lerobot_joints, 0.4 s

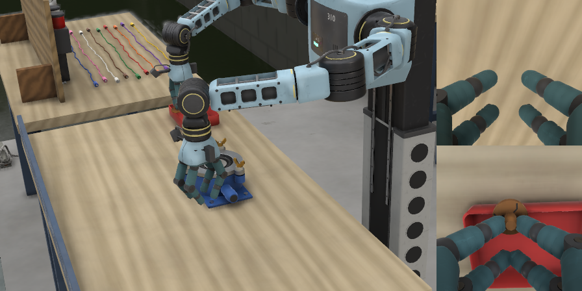R joints 83 83 -98 109 -96 76 -61, 411 -394 75, 1 0 -100, -3 -100 0, 6, tips 19 -9 130, 19 13 131, -19 6 130, -19 -4 131. L joints 93 41 -97 63 -86 86 -141, 590 306 151, 0 0 -100, -95 -30 0, 20, tips 19 18 131, 19 -18 131, -19 -18 131, -19 17 131. Torso joints 735. Base. Camera 1001 1622 907, -30 -86 -42, -93 35 -6
{"right_j1.pos": 83.2, "right_j2.pos": 82.6, "right_j3.pos": -98.3, "right_j4.pos": 109.3, "right_j5.pos": -96.2, "right_j6.pos": 75.6, "right_j7.pos": -60.9, "right_grip.pos": 5, "right_thumb_x.pos": 18.6, "right_thumb_y.pos": -9.5, "right_thumb_z.pos": 130.3, "right_index_x.pos": 18.6, "right_index_y.pos": 12.5, "right_index_z.pos": 130.5, "right_middle_x.pos": -18.6, "right_middle_y.pos": 6.4, "right_middle_z.pos": 130.2, "right_ring_x.pos": -18.6, "right_ring_y.pos": -4.3, "right_ring_z.pos": 130.5, "left_j1.pos": 92.7, "left_j2.pos": 40.8, "left_j3.pos": -97.1, "left_j4.pos": 62.8, "left_j5.pos": -85.6, "left_j6.pos": 86.0, "left_j7.pos": -140.9, "left_grip.pos": 18, "left_thumb_x.pos": 18.6, "left_thumb_y.pos": 18.2, "left_thumb_z.pos": 130.7, "left_index_x.pos": 18.6, "left_index_y.pos": -18.2, "left_index_z.pos": 130.6, "left_middle_x.pos": -18.6, "left_middle_y.pos": -17.6, "left_middle_z.pos": 130.8, "left_ring_x.pos": -18.6, "left_ring_y.pos": 17.4, "left_ring_z.pos": 131.1, "t1.pos": 735.3, "forward.pos": 0.0, "left.pos": 0.0, "turn_left.pos": 0.0}

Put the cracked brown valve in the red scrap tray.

{"right_j1.pos": 81.8, "right_j2.pos": 91.6, "right_j3.pos": -98.3, "right_j4.pos": 114.6, "right_j5.pos": -97.0, "right_j6.pos": 74.8, "right_j7.pos": -64.5, "right_grip.pos": 0, "right_thumb_x.pos": 18.6, "right_thumb_y.pos": 2.1, "right_thumb_z.pos": 124.9, "right_index_x.pos": 18.6, "right_index_y.pos": -6.1, "right_index_z.pos": 121.8, "right_middle_x.pos": -18.6, "right_middle_y.pos": -10.4, "right_middle_z.pos": 121.1, "right_ring_x.pos": -18.6, "right_ring_y.pos": 13.3, "right_ring_z.pos": 120.5, "left_j1.pos": 92.6, "left_j2.pos": 40.6, "left_j3.pos": -97.1, "left_j4.pos": 62.6, "left_j5.pos": -85.6, "left_j6.pos": 86.0, "left_j7.pos": -140.9, "left_grip.pos": 18, "left_thumb_x.pos": 18.6, "left_thumb_y.pos": 19.0, "left_thumb_z.pos": 130.8, "left_index_x.pos": 18.6, "left_index_y.pos": -18.1, "left_index_z.pos": 130.6, "left_middle_x.pos": -18.6, "left_middle_y.pos": -17.3, "left_middle_z.pos": 130.7, "left_ring_x.pos": -18.6, "left_ring_y.pos": 17.3, "left_ring_z.pos": 130.7, "t1.pos": 735.3, "forward.pos": 0.0, "left.pos": 0.1, "turn_left.pos": 0.0}
